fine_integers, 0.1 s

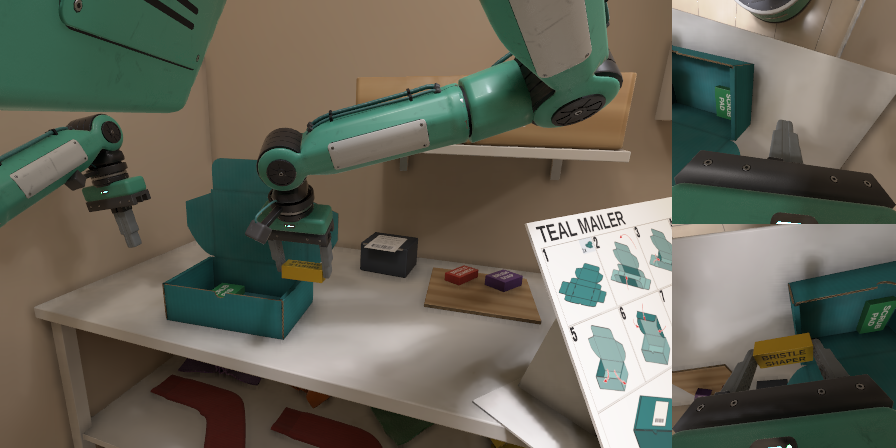R 489 -167 125, 37 -10 -93, 28 96 1, 74. L 603 181 132, 3 -21 -98, 27 94 -20, 0. Base. Camera -162 -215 377, 97 -1 -26, -1 -100 2
48933,-16743,12452,3929,27261,-681,7395,60274,18054,13196,4128,30409,-3238,0,0,0,0

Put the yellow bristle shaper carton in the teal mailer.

50571,-10548,12360,3906,27273,-634,7212,60258,18057,13222,4125,30397,-3256,166,2,6,0
